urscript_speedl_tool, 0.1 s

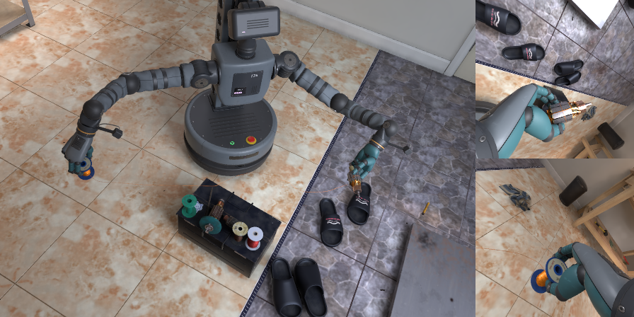R -402 1144 833, -10 99 14, -43 8 -90, 28, tips 15 25 123, 24 70 125, 7 65 125, -10 43 55, -22 42 50. L 557 1156 876, -76 11 -65, -16 -99 2, 34, tips 15 -22 124, 23 -73 125, 6 -70 125, -10 -43 56, -22 -42 51. Camera 1595, 9 78 62, 99 -11 0

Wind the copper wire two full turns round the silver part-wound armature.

speedl(in_tool([-0.072, 0.039, -0.004, 0.00, 0.00, 0.00]), a=5) # right
rq_move(221) # right
set_thumb([0.000, 0.000, 0.000]) # right
set_index([0.000, 0.000, 0.000]) # right
set_middle([0.000, 0.000, 0.000]) # right
set_ring([0.000, 0.000, 0.000]) # right
set_little([0.000, 0.000, 0.000]) # right
speedl(in_tool([0.000, 0.000, 0.000, 0.00, 0.00, 0.00]), a=5) # left
rq_move(203) # left
set_thumb([0.000, 0.000, 0.000]) # left
set_index([0.000, 0.000, 0.000]) # left
set_middle([0.000, 0.000, 0.000]) # left
set_ring([0.000, 0.000, 0.000]) # left
set_little([0.000, 0.000, 0.000]) # left
